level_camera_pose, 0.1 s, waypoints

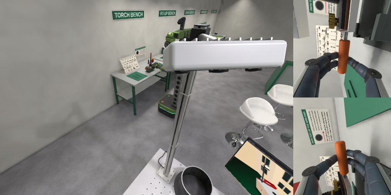R 173 986 2534, -72 25 65, 17 97 -18, 17, tips 0 -18 144, 12 16 145, -12 17 145. L 5 985 2330, -75 21 63, 16 98 -14, 17, tips 0 19 145, 12 -15 145, -12 -15 145. Base. Camera 1866, 1 59 81, 100 -1 0
R543746884428525565517597482017t500500500i500500500m500500500 L501746832425521563516598486017t500500500i500500500m500500500 B500500500

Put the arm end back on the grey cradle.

R543749883428525565517597482003t500527486i500476489m500473487 L501749833425521563516598487003t500469484i500524488m500523489
